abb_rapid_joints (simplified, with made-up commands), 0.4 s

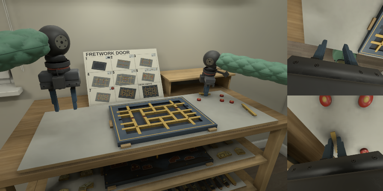R joints 86 52 -80 93 79 -92 154, 872 -360 29, 16 -7 -99, -90 40 -17, 11. L joints 118 65 -103 118 105 -95 52, 645 351 156, 0 0 -100, -1 -100 0, 45. Torso joints 451. Base. Camera 65 253 416, 88 -26 -39, -29 -96 -1
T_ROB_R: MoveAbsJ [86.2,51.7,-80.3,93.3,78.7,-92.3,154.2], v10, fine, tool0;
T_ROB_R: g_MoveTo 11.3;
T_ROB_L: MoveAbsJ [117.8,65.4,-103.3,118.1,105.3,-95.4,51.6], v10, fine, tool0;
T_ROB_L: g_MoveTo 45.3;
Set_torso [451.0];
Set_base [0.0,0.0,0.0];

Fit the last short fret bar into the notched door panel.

T_ROB_R: MoveAbsJ [88.0,51.8,-81.4,93.2,79.7,-92.5,154.2], v20, fine, tool0;
T_ROB_R: g_MoveTo 0.2;
T_ROB_L: MoveAbsJ [118.2,65.3,-103.0,117.9,105.7,-95.8,51.5], v10, fine, tool0;
Set_torso [445.0];
